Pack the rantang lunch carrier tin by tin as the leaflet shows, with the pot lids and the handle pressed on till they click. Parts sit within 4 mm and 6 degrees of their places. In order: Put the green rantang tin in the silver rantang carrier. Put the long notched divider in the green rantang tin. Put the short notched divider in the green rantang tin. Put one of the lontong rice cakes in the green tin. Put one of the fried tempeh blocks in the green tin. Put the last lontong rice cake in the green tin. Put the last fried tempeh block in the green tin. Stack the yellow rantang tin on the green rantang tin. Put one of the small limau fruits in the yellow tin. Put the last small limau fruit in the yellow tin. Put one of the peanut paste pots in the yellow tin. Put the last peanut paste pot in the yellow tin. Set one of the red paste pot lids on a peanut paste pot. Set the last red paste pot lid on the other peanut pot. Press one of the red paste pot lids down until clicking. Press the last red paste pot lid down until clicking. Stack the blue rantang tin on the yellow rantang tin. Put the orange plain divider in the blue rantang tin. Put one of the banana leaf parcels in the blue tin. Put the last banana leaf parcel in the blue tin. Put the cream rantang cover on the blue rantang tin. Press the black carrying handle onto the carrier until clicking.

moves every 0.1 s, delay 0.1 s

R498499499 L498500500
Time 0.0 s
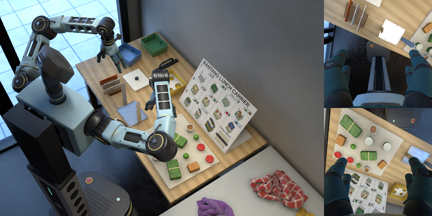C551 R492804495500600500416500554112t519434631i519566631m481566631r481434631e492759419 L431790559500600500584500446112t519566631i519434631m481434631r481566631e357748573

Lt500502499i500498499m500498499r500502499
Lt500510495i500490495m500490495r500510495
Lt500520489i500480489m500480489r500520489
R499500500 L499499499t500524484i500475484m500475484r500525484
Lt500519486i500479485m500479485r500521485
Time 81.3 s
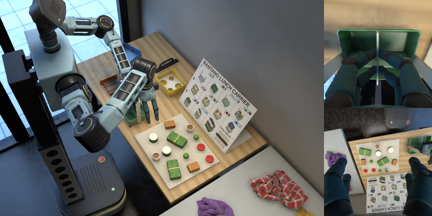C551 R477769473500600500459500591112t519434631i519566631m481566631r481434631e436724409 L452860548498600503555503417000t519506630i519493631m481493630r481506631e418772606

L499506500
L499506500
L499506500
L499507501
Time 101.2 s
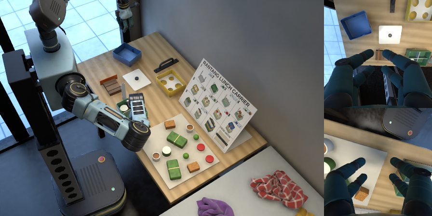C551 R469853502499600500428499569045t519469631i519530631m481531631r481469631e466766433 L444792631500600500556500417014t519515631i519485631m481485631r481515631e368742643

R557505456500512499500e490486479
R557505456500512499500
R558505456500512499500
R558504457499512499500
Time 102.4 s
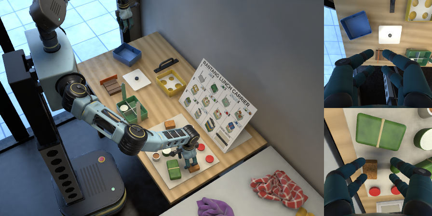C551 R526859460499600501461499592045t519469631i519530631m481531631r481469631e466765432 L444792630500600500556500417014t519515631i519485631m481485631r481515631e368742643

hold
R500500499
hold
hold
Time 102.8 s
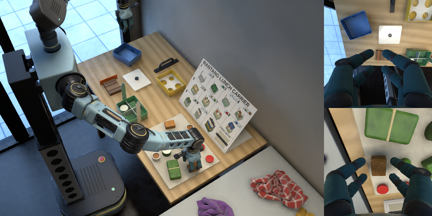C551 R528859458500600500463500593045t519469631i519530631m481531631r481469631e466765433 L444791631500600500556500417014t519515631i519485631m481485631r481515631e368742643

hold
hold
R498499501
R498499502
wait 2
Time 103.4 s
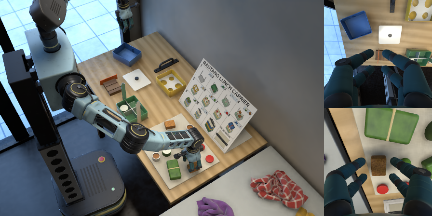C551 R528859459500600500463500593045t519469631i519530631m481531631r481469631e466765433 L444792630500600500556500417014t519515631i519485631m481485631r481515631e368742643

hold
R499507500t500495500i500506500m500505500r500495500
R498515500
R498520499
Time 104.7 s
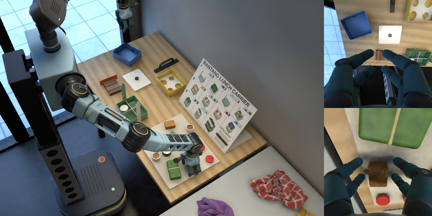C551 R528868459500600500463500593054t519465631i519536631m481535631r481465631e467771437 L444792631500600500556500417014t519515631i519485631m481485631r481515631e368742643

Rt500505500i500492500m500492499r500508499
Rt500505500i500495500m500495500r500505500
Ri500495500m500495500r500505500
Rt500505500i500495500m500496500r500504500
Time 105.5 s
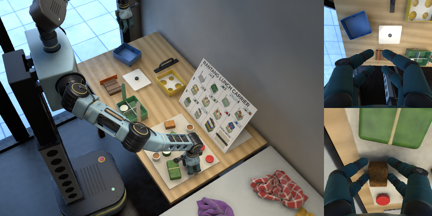C551 R528868459500600500463500593029t519477630i519522630m481526631r481474631e467771437 L444792631500600500556500417014t519515631i519485631m481485631r481515631e368742643

R498497500t500498501i500504501m500499500r500500501
R497485502500499500500m500500501
R495472506500497500500
R489463520500491500500e500477486
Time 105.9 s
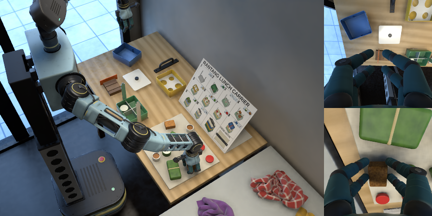C551 R527865460500600500462500592032t519475631i519524630m481527631r481473632e467768435 L444792631500600500556500417014t519515631i519485631m481485631r481515631e368742643

R480462536500485500500m500498500r500502499
R473468550500479500500
R470474557500477501500m500497500r500503499 L499500501
R468481560500475501500m500497499
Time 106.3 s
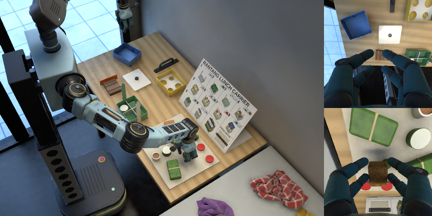C551 R520853474501600499443501582034t519475631i519525631m481527632r481473631e467762432 L444792631500600500556500417014t519515631i519485631m481485631r481515631e368742643

R467484562501474501500
R467486562501474501500m500497499r500503499
R467486562501474501500m500496499r500504499
R467487561500474500500
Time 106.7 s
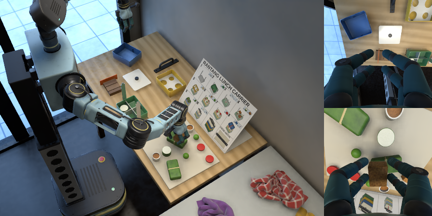C551 R509848495500600500421500562034t519475631i519525631m481526631r481474631e470762437 L444792631500600500556500417014t519515631i519485631m481485631r481515631e368742643

R467488561500474500500e514499533
R466488562501474500500
R466488561501474501500m500496499r500504499
R466488561501475500500
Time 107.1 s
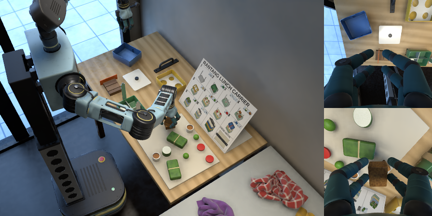C551 R498845516500600500406500534034t519475631i519525631m481526631r481474631e474762449 L444792631500600500556500417014t519515631i519485631m481485631r481515631e368742643

R466488560500475500500r500505499
R464489559500474500500m500495499
R461490557500473500500
R457493551501472500500
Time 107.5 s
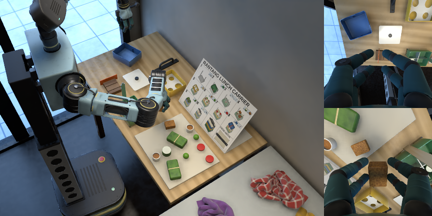C551 R486841537500600500400500504034t519475631i519525631m481526631r481474631e477762464 L444792631500600500556500417014t519515631i519485631m481485631r481515631e368742643

R453496544501471500500e499500542
R449501535501470501500
R447506527501470501500r500506500
R448514521501471501500
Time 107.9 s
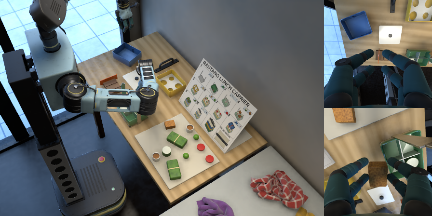C551 R469841551500600500405500470034t519475631i519525631m481526631r481474631e476763478 L444792631500600500556500417014t519515631i519485631m481485631r481515631e368742643

R451522516501473500500m500494499
R464530511500480500500r500506499
R477534506500488500500
R490525502r500506498
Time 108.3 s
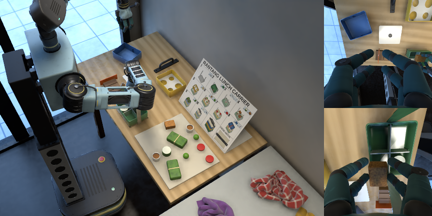C551 R456850556500600500416500446034t519475631i519525631m481526631r481474632e472768486 L444792631500600500556500417014t519515631i519485631m481485631r481515631e368742643

R496513499
hold
R500500498
Rm500493498
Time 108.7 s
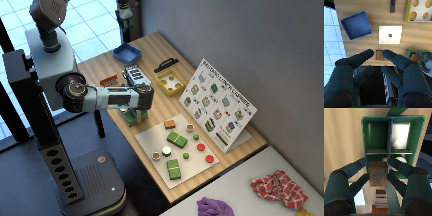C551 R455854556500600500416500445034t519475631i519525631m481526631r481475631e472770487 L444792631500600500556500417014t519515631i519485631m481485631r481515631e368742643

R500501499
R499507499
R499513499r500506498
R499515498
R500514498
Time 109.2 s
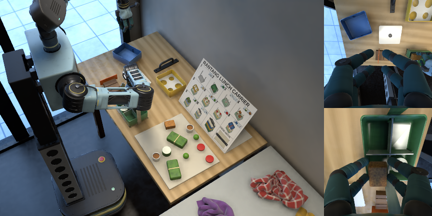C551 R455857556500600500416500445034t519475631i519525631m481525631r481474631e471772487 L444792631500600500556500417014t519515631i519485631m481485631r481515631e368742643

hold
hold
R499500499
hold
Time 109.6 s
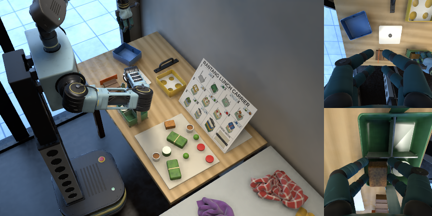C551 R455860556500600500416500445034t519475631i519525631m481525631r481474631e470773487 L444792631500600500556500417014t519515631i519485631m481485631r481515631e368742643

Rr500507499
Rm500494499
hold
hold
R500499498
Rm500493499r500507498
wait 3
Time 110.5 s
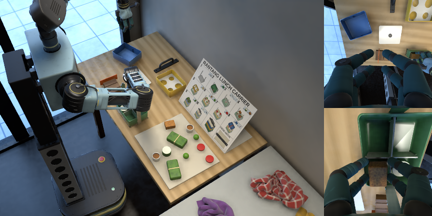C551 R455859556500600500416500445034t519475631i519525631m481526631r481475631e470773487 L444792631500600500556500417014t519515631i519485631m481485631r481515631e368742643

Rt500492500i500508500m500501499r500498499
Rm500503499r500497499
Rm500504499r500496500
Rm500504499r500496500
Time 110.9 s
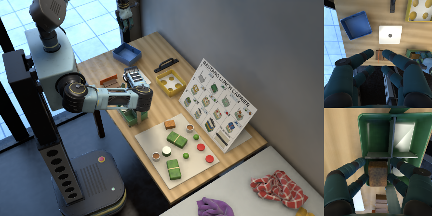C551 R455859556500600500416500445048t519468631i519532631m481528631r481472630e470773487 L444792631500600500556500417014t519515631i519485631m481485631r481515631e368742643

Rm500504500r500495501
R499500498m500504501
hold
hold
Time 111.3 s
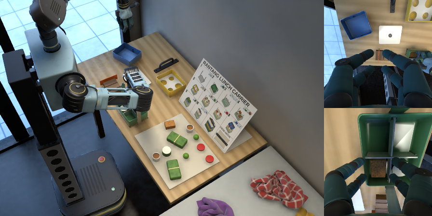C551 R455860555500600500416500445050t519467631i519533630m481533631r481468631e470773487 L444792631500600500556500417014t519515631i519485631m481485631r481515631e368742643

hold
R506487499500496500500t500494500i500506501m500506500r500494500
R514476498500490500500r500493500
R531472497500479500500r500494500
R545479494500469500500
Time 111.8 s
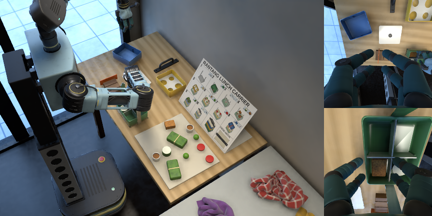C551 R458855555500600500420500440059t519462631i519537631m481537631r481463631e472769485 L444792631500600500556500417014t519515631i519485631m481485631r481515631e368742643

R554489487500463500500
R555496479501460500500
R549502466501459500500
R542504455500459500500
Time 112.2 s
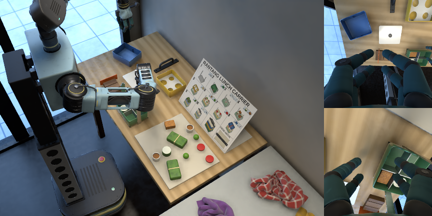C551 R476851551499600500453500412061t519461631i519539631m481539631r481461631e475766479 L444792631500600500556500417014t519515631i519485631m481485631r481515631e368742643

R533506444500459499500
R528507438500459499500
R524507434500459500500
R523507432500459500500e497490451
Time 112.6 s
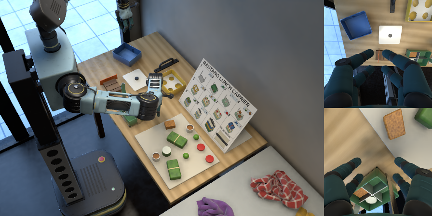C551 R488853533500600500500500400061t519461631i519539631m481539631r481461631e476763462 L444792631500600500556500417014t519515631i519485631m481485631r481515631e368742643

R521507432500460500500e494490452
R521507432500460500500e491491454
R520508432499461500500e489494458
R519507433499461500500e487493460
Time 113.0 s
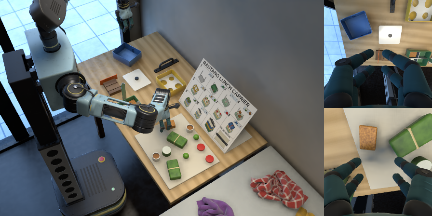C551 R495856510500600501546501411061t519461631i519539631m481539631r481461631e474760446 L444792631500600500556500417014t519515631i519485631m481485631r481515631e368742643

R518506438500464500500 L499499499
R515505447500469500500
R509504465500480500500
R504502483
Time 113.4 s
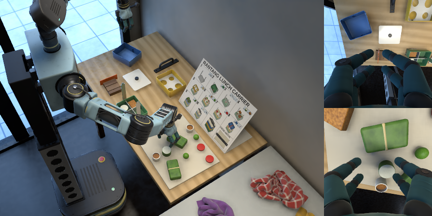C551 R501858489499600500577501437061t519461631i519539631m481539631r481461631e469758435 L444792631500600500556500417014t519515631i519485631m481485631r481515631e368742643

hold
hold
hold
hold
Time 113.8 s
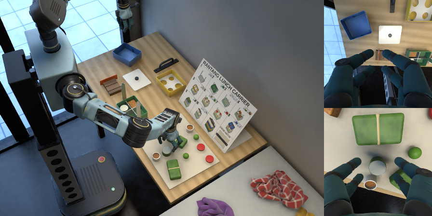C551 R502859487499600500580501440061t519461631i519539631m481539631r481461631e469758434 L444792631500600500556500417014t519515631i519485631m481485631r481515631e368742643

hold
hold
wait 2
R498507501
R497514501
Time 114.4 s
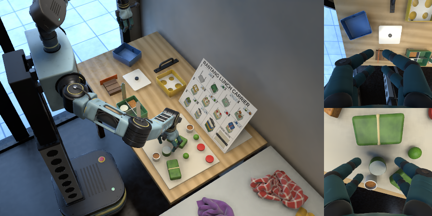C551 R502859487499600500580501440061t519461631i519539631m481539631r481461631e469759435 L444792631500600500556500417014t519515631i519485631m481485631r481515631e368742643

R497520501
R499520500
R499518500
R499514499
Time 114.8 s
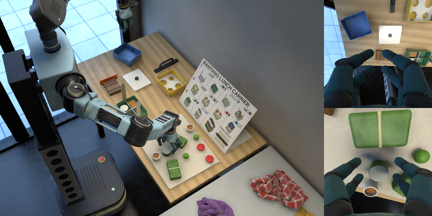C551 R502866488499600500580501440061t519461631i519539631m481539631r481461631e470762438 L444792631500600500556500417014t519515631i519485631m481485631r481515631e368742643

hold
hold
hold
hold
Rt500512500i500489500m500488500r500512500
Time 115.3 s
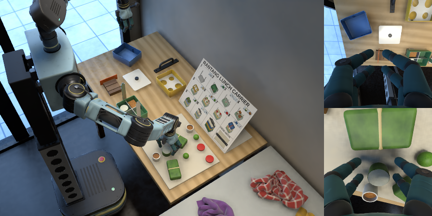C551 R502868487499600500580501440061t519461631i519539631m481539631r481461631e470763438 L444792631500600500556500417014t519515631i519485631m481485631r481515631e368742643

Ri500488500
Rm500489500r500511500
Ri500494499m500494499r500506499
Rt500507498i500488497m500487497r500513497
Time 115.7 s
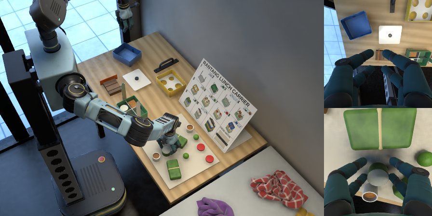C551 R502868487499600500580501440039t519473631i519528631m481530632r481470631e470763438 L444792631500600500556500417014t519515631i519485631m481485631r481515631e368742643

Rt500511497i500482494m500480494r500520494
R499493500t500510497i500483495m500480494r500520494
R498481502t500496502i500506502m500498500r500503500
R495470511500499500500m500498501
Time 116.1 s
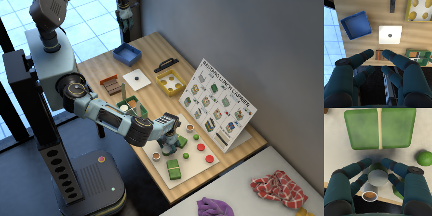C551 R502866488499600500580501440015t519482629i519513627m481527631r481473631e470762437 L444792631500600500556500417014t519515631i519485631m481485631r481515631e368742643

R491463526500498500500
R486464540499497500500m500497500
R483469551499496500500t500499500m500496499r500503500e513490526
R481476557500496500500r500504500e515494535
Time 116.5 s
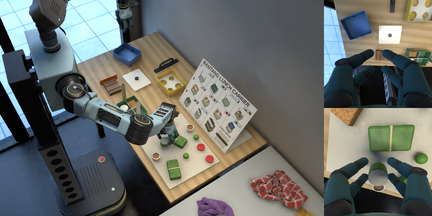C551 R498854499500600500582500443035t519474631i519525631m481528632r481472631e472758440 L444791631500600500556500417014t519515631i519485631m481485631r481515631e368742643

R479481560500496500500m500495499e515495541
R477484560500495500500r500505500
R476484560500495500500
R474486559501494500500m500495499r500505499
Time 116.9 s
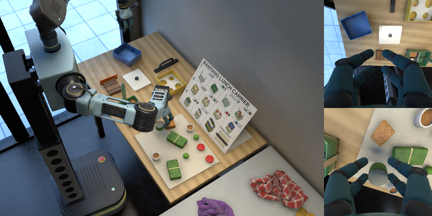C551 R491848520500600499585499447036t519474631i519526631m481528632r481472632e476757454 L444792631500600500556500417014t519515631i519485631m481485631r481515631e368742643

R470487558501494500500r500506499
R465489554501492500500m500494499
R459492549500491500500
R454498542500490500500r500506499
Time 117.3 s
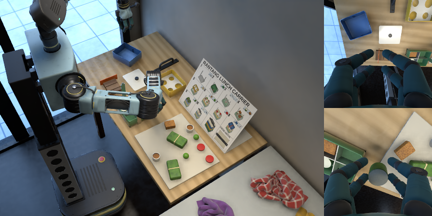C551 R480845539500600499589500455036t519474631i519526631m481528632r481473632e477757469 L444792631500600500556500417014t519515631i519485631m481485631r481515631e368742643

R452505533501490500500m500494498r500506498
R459515522501492500500
R471525512m500493498r500506498
R485526504
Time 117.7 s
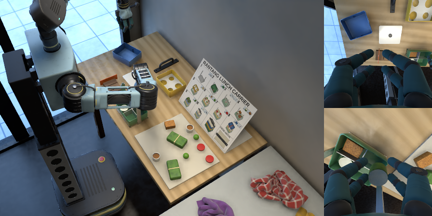C551 R466849549500600499593499464036t519474631i519526631m481527631r481473631e476761480 L444792631500600500556500417014t519515631i519485631m481485631r481515631e368742643

R494517500r500507498
hold
hold
hold
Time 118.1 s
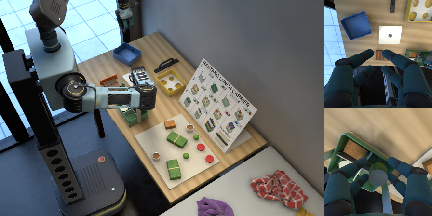C551 R464853549500600500593500464036t519474631i519526631m481527631r481474631e475764481 L444792631500600500556500417014t519515631i519485631m481485631r481515631e368742643

Rm500493499
hold
R500500498
hold
Rm500493499
R500499498
hold
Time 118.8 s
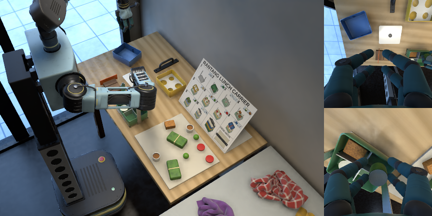C551 R464853549500600500593500464036t519474631i519526631m481526631r481474631e475764481 L444792631500600500556500417014t519515631i519485631m481485631r481515631e368742643

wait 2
R499507499500498500500r500506499
R498514498
R498519498500498500500
R499519498
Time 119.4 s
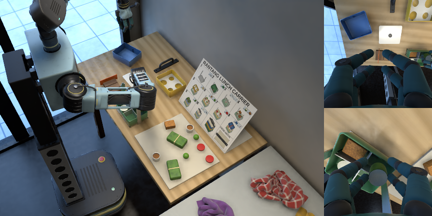C551 R464856549500600499594500465036t519474631i519526631m481526631r481474631e474766482 L444792631500600500556500417014t519515631i519485631m481485631r481515631e368742643

R499516499
R499513499
hold
Rr500507500
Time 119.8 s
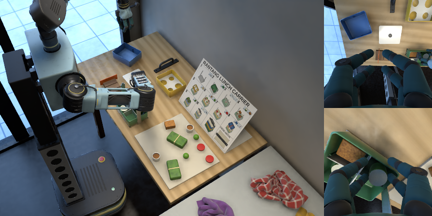C551 R464862549500600499594500466036t519474631i519526631m481526631r481473631e473769483 L444792631500600500556500417014t519515631i519485631m481485631r481515631e368742643

hold
Rm500493498r500507499
R500500499
hold
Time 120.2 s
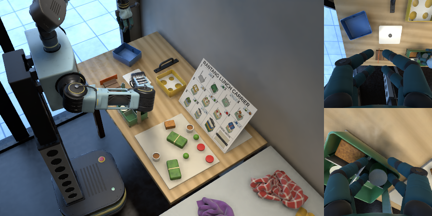C551 R464862549500600500594500466036t519474631i519526631m481526631r481474632e473769483 L444792631500600500556500417014t519515631i519485631m481485631r481515631e368742643

hold
Rt500499500i500501500
Rt500495500i500505500m500499499r500501499
Rm500500499
Rm500501499r500500498
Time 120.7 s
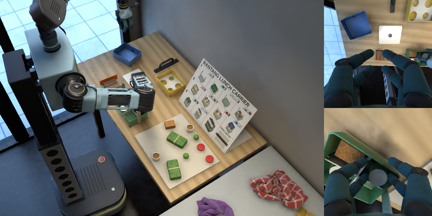C551 R464862549500600500594500466042t519471631i519529631m481527631r481473631e473769483 L444792631500600500556500417014t519515631i519485631m481485631r481515631e368742643

Rm500501500r500500499
Rm500501500r500499499
Ri500501500m500501500r500498500
Rm500502500r500497500
